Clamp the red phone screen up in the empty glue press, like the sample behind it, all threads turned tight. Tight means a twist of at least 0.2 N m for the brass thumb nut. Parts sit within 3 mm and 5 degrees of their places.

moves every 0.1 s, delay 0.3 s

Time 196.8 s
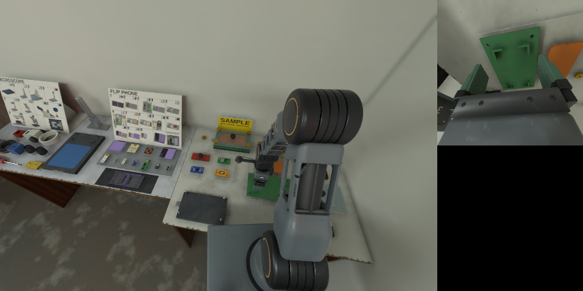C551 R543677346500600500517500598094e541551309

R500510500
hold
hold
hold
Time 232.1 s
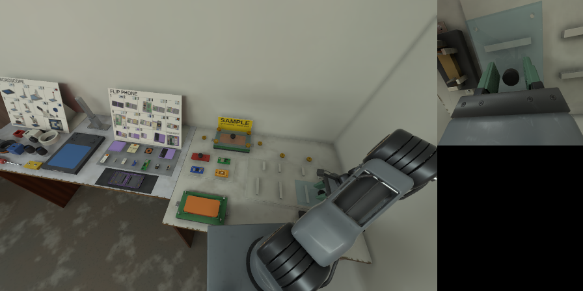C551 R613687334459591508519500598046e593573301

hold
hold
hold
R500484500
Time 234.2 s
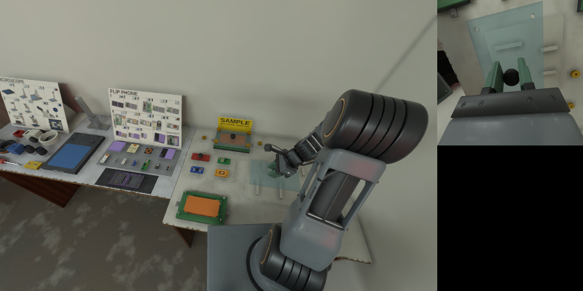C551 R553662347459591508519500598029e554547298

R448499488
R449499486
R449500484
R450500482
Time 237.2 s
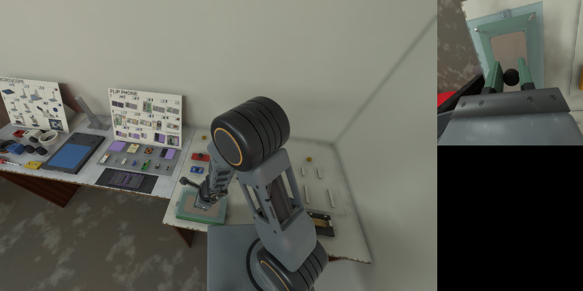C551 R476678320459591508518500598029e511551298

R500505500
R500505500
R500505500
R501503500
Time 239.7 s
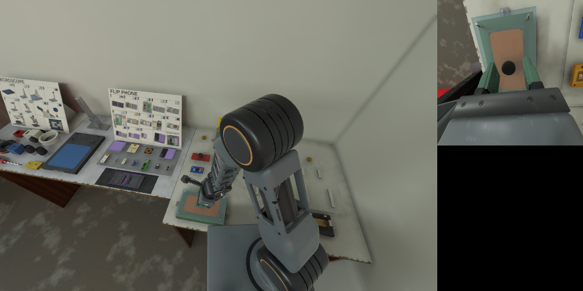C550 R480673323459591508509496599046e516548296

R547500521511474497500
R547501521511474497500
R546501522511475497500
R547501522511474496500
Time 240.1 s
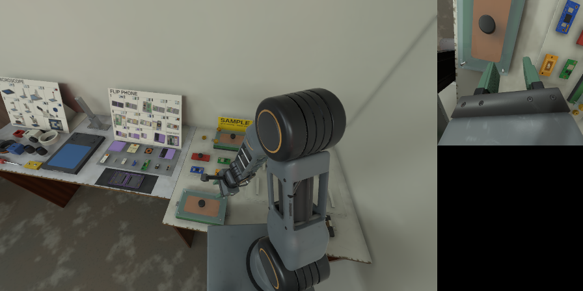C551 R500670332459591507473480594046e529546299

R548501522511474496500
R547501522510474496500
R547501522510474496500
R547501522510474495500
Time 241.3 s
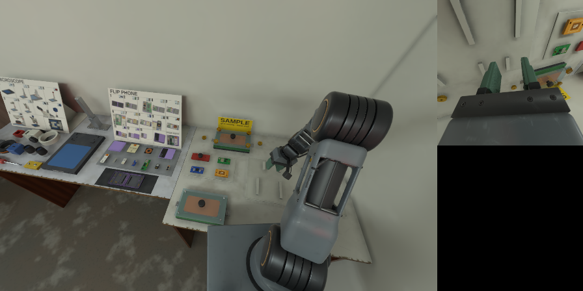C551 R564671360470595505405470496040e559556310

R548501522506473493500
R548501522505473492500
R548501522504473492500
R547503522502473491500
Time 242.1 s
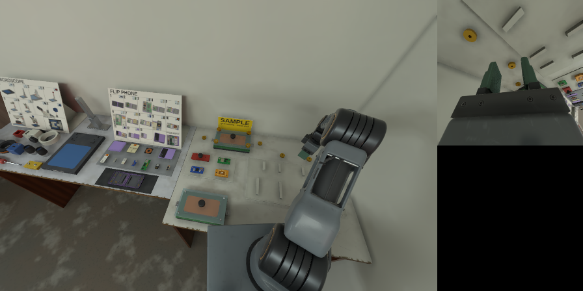C550 R607671379489599501437494423040e575574319

R510523506501494497500
R502514503501498499500
hold
hold
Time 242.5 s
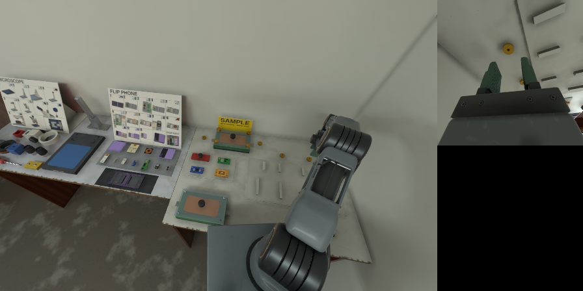C551 R623679386499600499465499406040e581590324

hold
hold
R499509499
R498519498
R498523499
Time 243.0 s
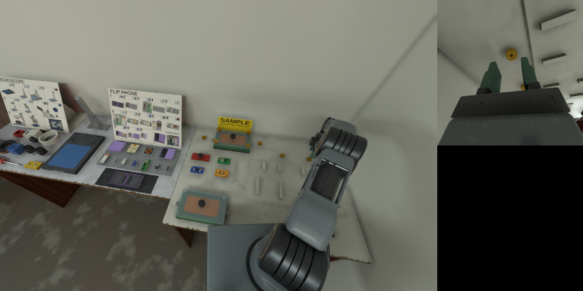C551 R624682387500600500467500406040e581593325

R499522500
R500518500
R500513500
R500507500
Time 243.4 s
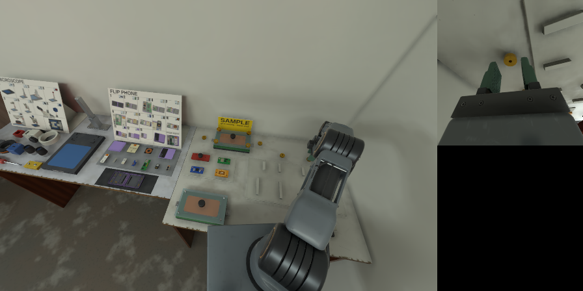C551 R624689386500600500467500406040e582596326

R500502500
hold
hold
R500500500500500500476
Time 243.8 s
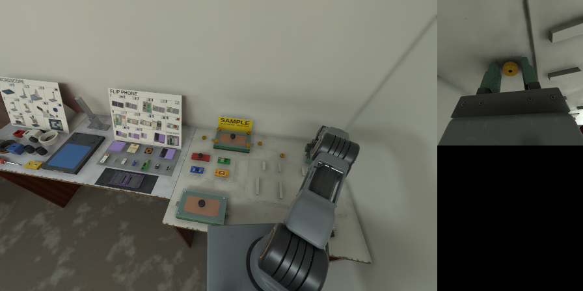C551 R623695386500600500467500406040e582601326

hold
hold
hold
hold
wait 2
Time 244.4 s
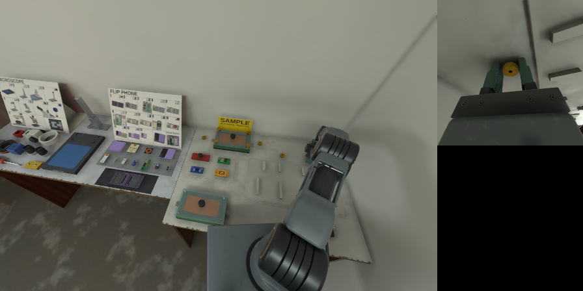C551 R624695386500600500467500406028e582601326

hold
R500484500
R498467499500499499500
R493456496500496495500
R485454492500492490500
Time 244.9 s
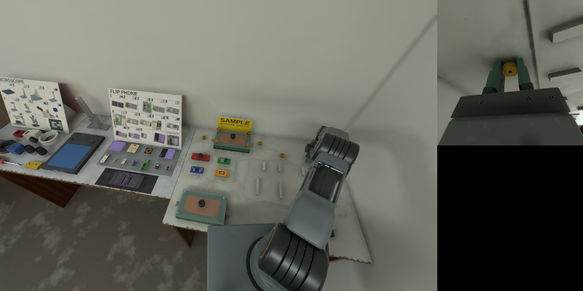C551 R623694386500600500467500406026e582601326

R476458487500486484500
R468466482500481480500
R462476479499479479500
R458484478497478480500
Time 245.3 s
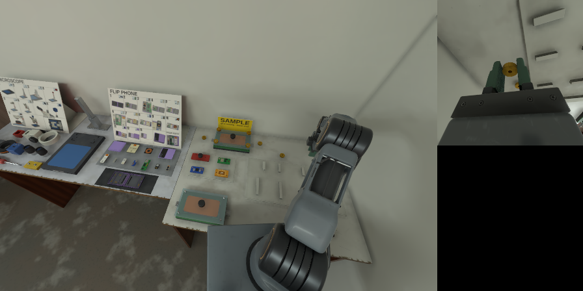C551 R619675384512599501476504403026e577583323

R456490477496477482500
R455494477495476484500
R454497477494477487500
R454499477494477489500
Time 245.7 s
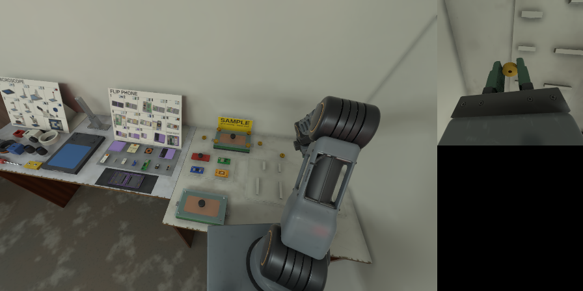C551 R602665375540591508510505401026e561562316

R454499477494477492500
R454500477493478494500
R453500477493478495500
R452500478493477497500
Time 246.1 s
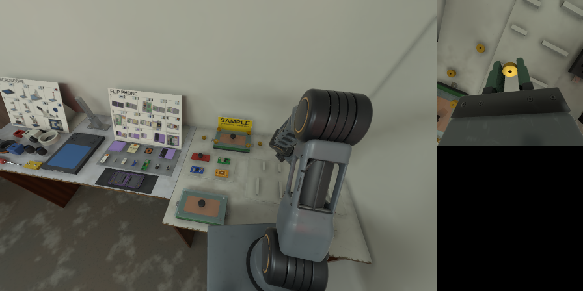C551 R581664365552583518544492411026e548553310

R452500477492477499500
R452501477492477500500
R451502478492477502500
R451502478491476504500
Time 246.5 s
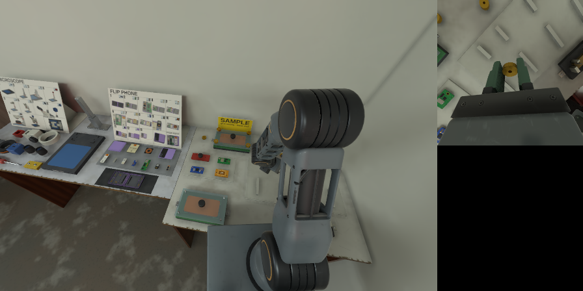C551 R559664355550582528571480432026e538548303

R450502477488476507500
R450503476487476509500
R454505478486478509500
R460506481486481509500
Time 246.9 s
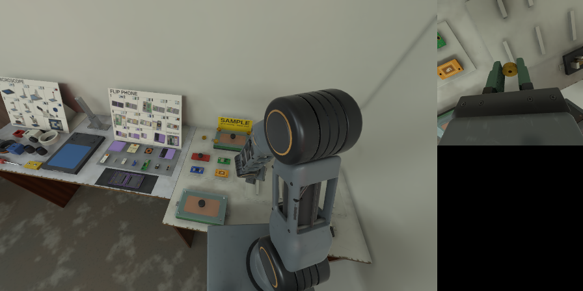C551 R537664344536588533591476465026e530544295

R465506485487483509500
R469507486487485509500
R472510486486487508500
R474512488487488507500
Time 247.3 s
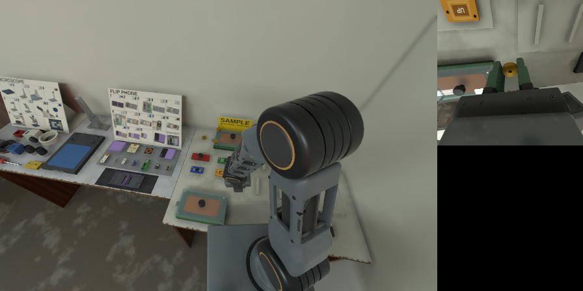C551 R518666334515596522599485499026e527542289

R480516492490490505500
R488518495493494504500
R494512498
R498504500
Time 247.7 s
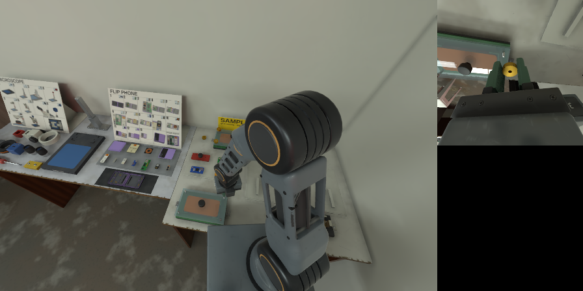C551 R506671328503600505598496521026e523544293

R500500501500500500500
hold
hold
hold
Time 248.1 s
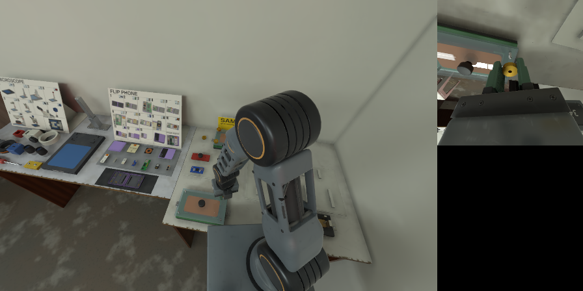C550 R504675327500600500597500524026e520547298

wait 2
R500501500
R500503500
R500505501
R500506501
R500505501
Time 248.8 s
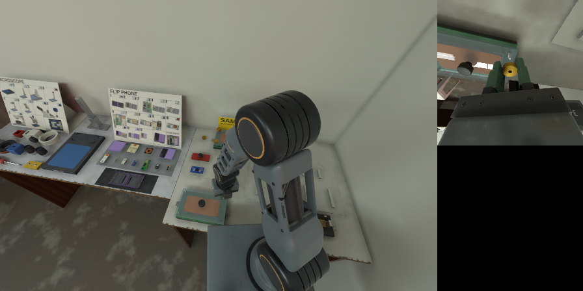C551 R504676327500600500597500524026e520547298

R500505501
R500505501
R500505501
R500505500
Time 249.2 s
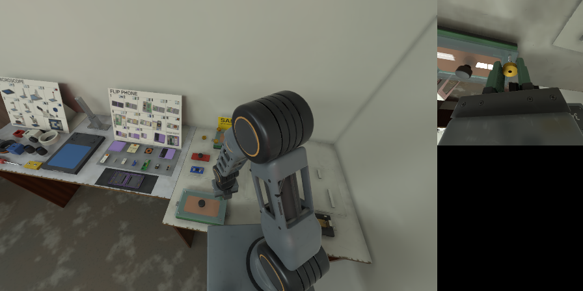C551 R504678328500600500597500524026e519549300

R500506500
R500506500
R500505500
R500505500
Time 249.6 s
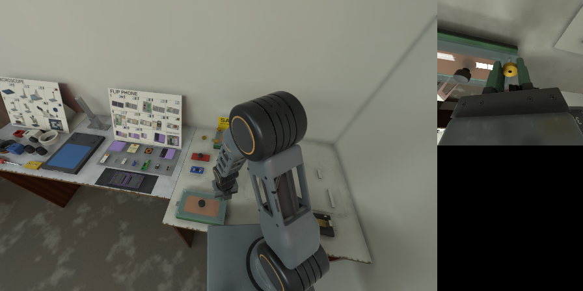C551 R504680328500600500597500524026e518551302

R500504500
hold
hold
R500501501500525500500
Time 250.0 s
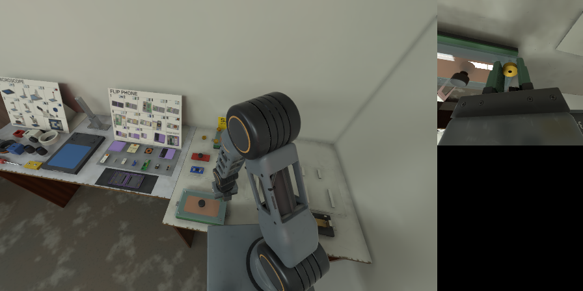C551 R504683328500600500597500524026e516552305

R500501501500550500500
R500501500500558500500
R500501500500559500500
R500501500500559499500
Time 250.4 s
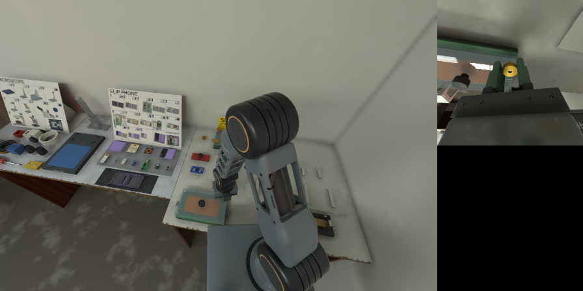C550 R504683328500600500600500510026e516553305

R500501500500559499500
R501501500500559499500
R501501500500559499500
R500501500500559500500
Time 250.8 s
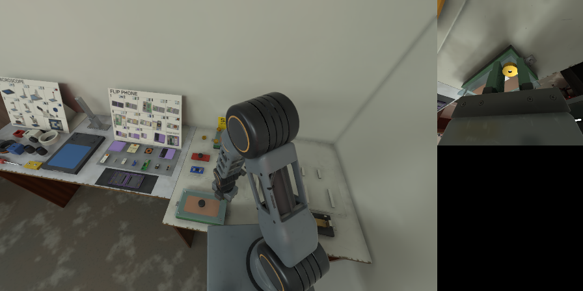C550 R504683328500600500570500429026e516553305

R500501500500559500500
R500501500500559499500
R500501500500559499500
R500501500500559500500
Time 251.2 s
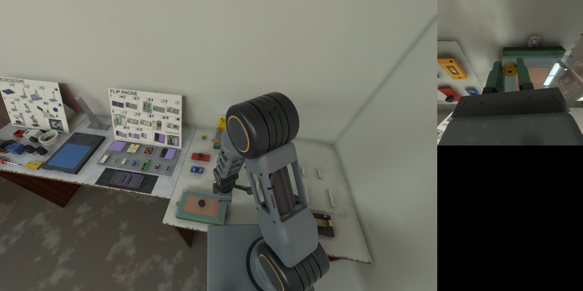C551 R504683328500600500489500401026e516553305

R500501500500560500500
R500501500500559499500
R500501500500559499500
R500500500500559499500
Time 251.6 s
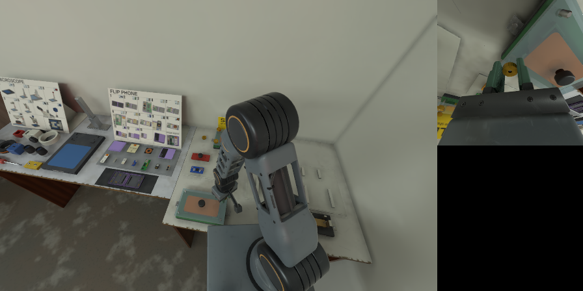C551 R504683328500600500415500447026e516553305

R500500500500560499500
R500500500500559499500
R500500500500558499500
R499500500500559499500
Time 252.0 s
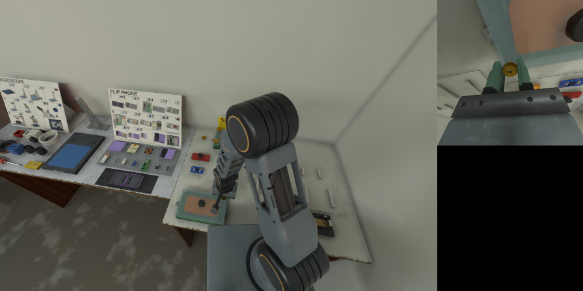C551 R504683328500600500406500533026e516553305

R499500500500559499500
R499500500500559500500
R500500500500559500500
R500500500500559500500
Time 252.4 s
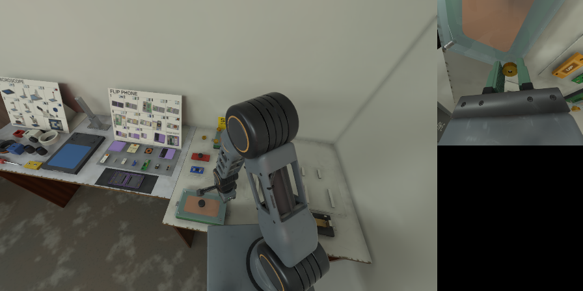C551 R504683328500600500467500594026e516553305

R500501501500554499510
R500500501500534499507
hold
hold
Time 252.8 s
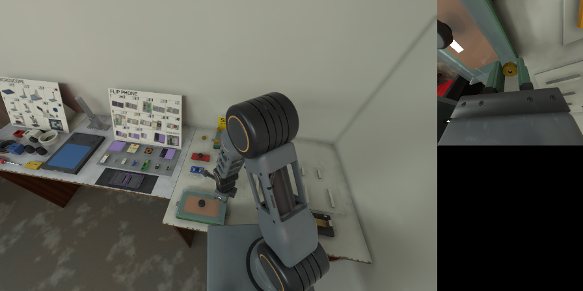C551 R504684328500600500553500585026e516553305

hold
R500501499500500500500
hold
R500500500
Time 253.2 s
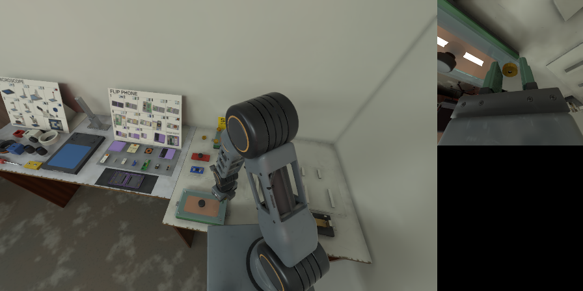C551 R504684328500600500576500565033e516553305

hold
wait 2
R500500500500475500500
R500500500500450500500
R500500499500442501500
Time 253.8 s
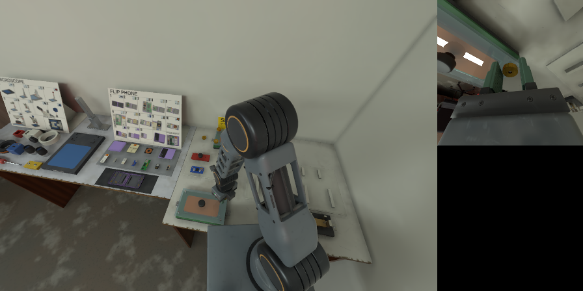C551 R504684328500600500576500565033e516553305

R500500499500441501500
R500500500500441501500
R500500500500441500500
R500500500500442500500
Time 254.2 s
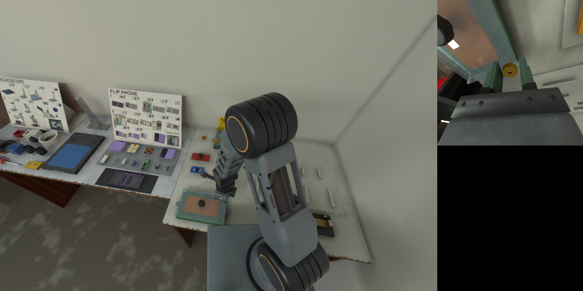C551 R504684328500600500527500596033e516553305

R500500500500442500500
R501500500499441500500
R501500500499441500500
R500499500500441501500
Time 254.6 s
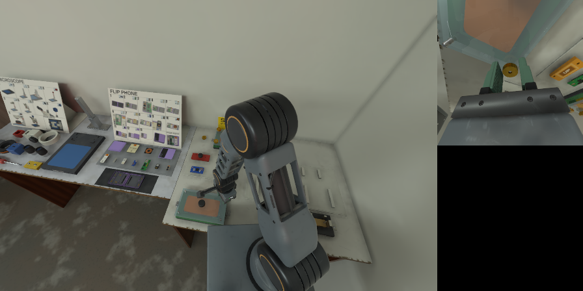C551 R504684328500600500442500581033e516553305

R500499500500441501500
R500500500500441500500
R500500501500441500500
R500500500499442500500
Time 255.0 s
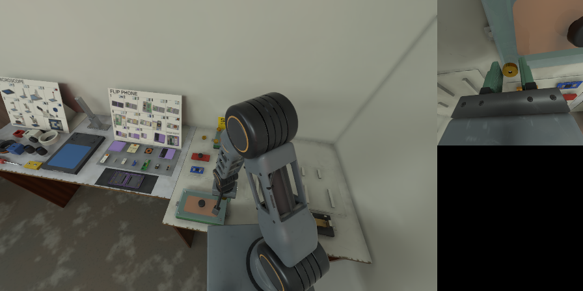C551 R504684328500600500400500505033e516553305

R500500500499442500500
R500500500500441501500
R500500500500441501500
R501500500500441500500
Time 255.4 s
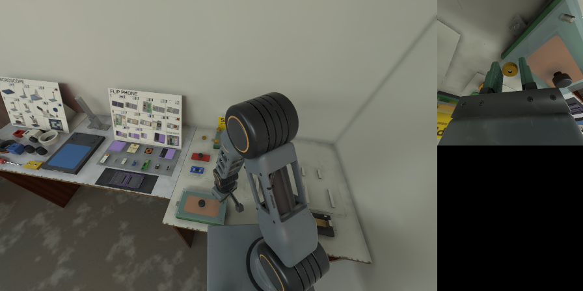C551 R504684328500600500434500425033e516553305

R500500500500442500500
R500500500500442501500
R500500500500441501500
R500500500500441500500
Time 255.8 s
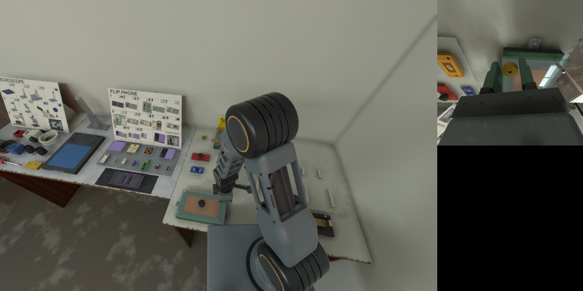C551 R504684328500600500518500402033e516553305

R500500500500441500500
R500500500500441500500
R500500500500446500488
R500500500500466500500
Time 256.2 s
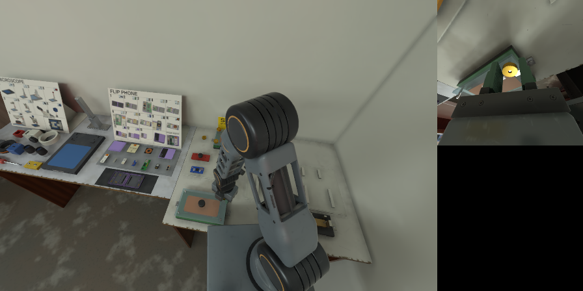C551 R504684328500600500588500452033e516553305

hold
hold
hold
hold
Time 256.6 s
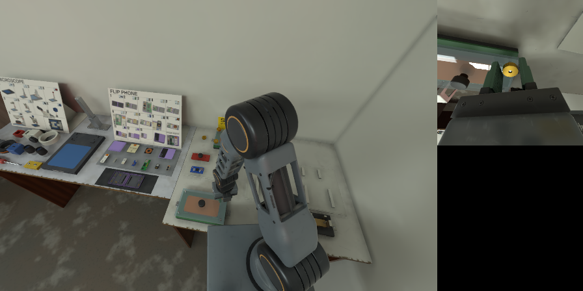C551 R504684328500600500597500524033e516553305

hold
R500500500500500500495
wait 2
R500500500500525500500
R500500500500549500500
R500500500500558500500
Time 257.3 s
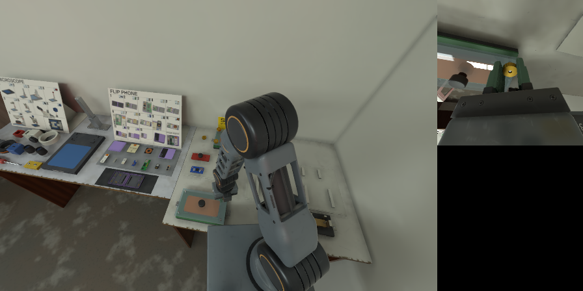C551 R504684328500600500597500525025e516553305

R500500500500558500500
R500500500500558500500
R500500500500559499500
R500500500500559499500
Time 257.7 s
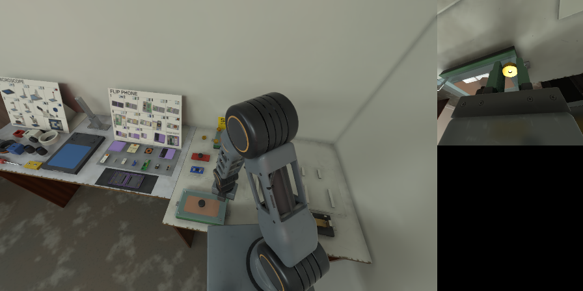C551 R504684328500600500590500456025e516553305

R500500500500559500500
R500500500500559500500
R500500500500558499500
R500500500500558499500
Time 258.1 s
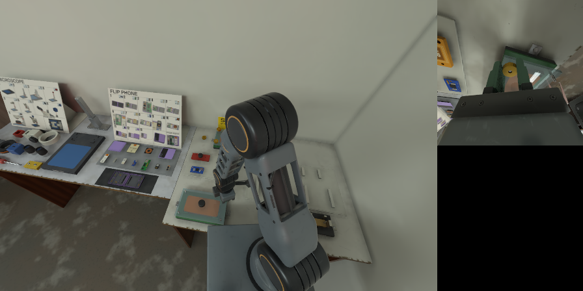C551 R504684328500600500522500402025e516553305

R500500500500559500500
R500500500500559500500
R500500500500559500500
R500500500500559499500
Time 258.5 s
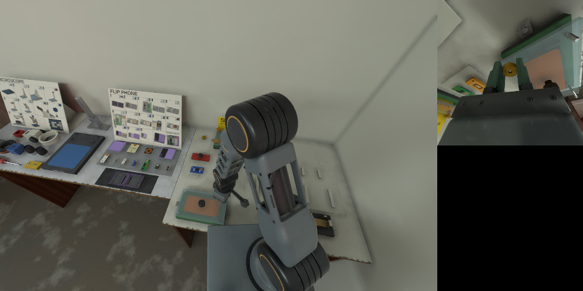C551 R504684328500600500438500422025e516553305

R500500500500559499500
R500500500500558499500
R500500500501558499500
R500500500501558499500
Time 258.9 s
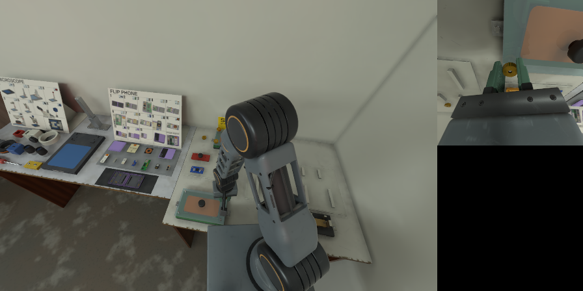C551 R504684328500600500400500500025e516553305

R500500500500559500500
R500500500500559500500
R500500500500558500500
R500500500500558499500
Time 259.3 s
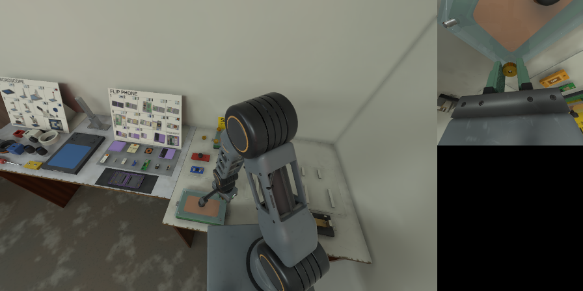C551 R504684328500600500437500578025e516553305

R500500500500559499500
R500500500500559499500
R500500500501554500510
R500500500501534500508
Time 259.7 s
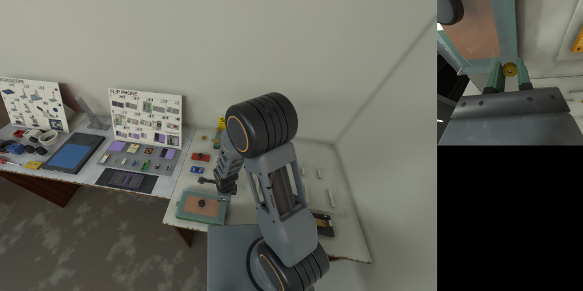C551 R504684328500600500522500598025e516553305

hold
hold
hold
hold
